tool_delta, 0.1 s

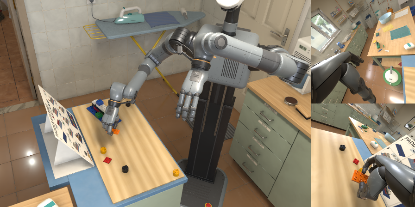R -168 1095 1146, 2 100 -1, -41 0 -91, 14, tips 17 24 109, 26 65 109, 6 44 66, -13 42 59. L 141 653 826, 0 100 0, 35 0 94, 96, tips 17 13 122, 29 -106 123, 6 -107 125, -18 -107 121. Camera 1191, 3 62 79, 100 -5 0

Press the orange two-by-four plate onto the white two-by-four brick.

R467462499501500515486t503516493i499484491m500500501r500500500 L500500500500500500500
